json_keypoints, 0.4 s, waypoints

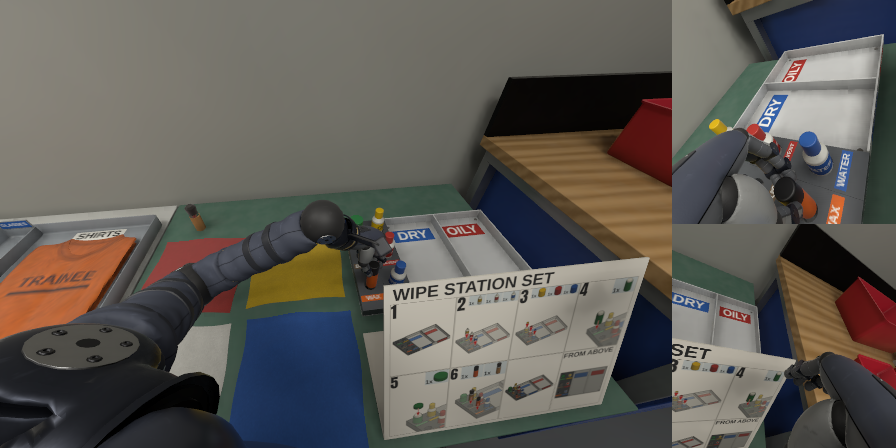R 390 -290 332, 0 0 -100, 100 0 0, 96, tips 15 -12 123, 21 106 124, 4 106 125, -13 107 122, -28 104 102. L 466 91 104, -6 -20 -98, -97 26 0, 18, tips 15 -30 124, 24 -64 125, 7 -63 125, -10 -43 56, -22 -42 51. Base. Head 24 44. Camera 125 33 566, 66 29 -69, 41 -91 0
{"right": {"points": [390.2, -289.9, 452.1, 332.1, -289.9, 332.2, 448.1, -289.9, 332.1], "thumb": [14.9, -12.0, 123.1], "index": [21.1, 105.6, 124.2], "middle": [3.9, 106.3, 125.3], "ring": [-12.5, 106.7, 121.6], "little": [-28.2, 104.4, 102.2]}, "left": {"points": [473.4, 114.7, 221.1, 448.0, 95.6, 103.9, 484.8, 85.7, 103.7], "thumb": [15.5, -30.2, 124.5], "index": [23.7, -63.5, 125.1], "middle": [6.8, -63.2, 125.2], "ring": [-9.8, -42.8, 55.8], "little": [-21.7, -41.6, 51.3]}, "base": [0.0, 0.0, 0.000], "head": [0.419, 0.767]}

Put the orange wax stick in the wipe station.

{"right": {"points": [390.2, -289.7, 452.1, 332.2, -289.7, 332.2, 448.2, -289.8, 332.1]}, "left": {"points": [472.8, 116.4, 217.1, 454.6, 95.4, 99.8, 477.1, 89.3, 99.7], "thumb": [16.4, -47.0, 119.5], "index": [22.4, -55.8, 123.0], "middle": [6.3, -54.3, 121.4], "ring": [-9.7, -42.2, 56.1], "little": [-21.3, -41.6, 51.4]}, "base": [0.0, 0.1, 0.000], "head": [0.417, 0.767]}
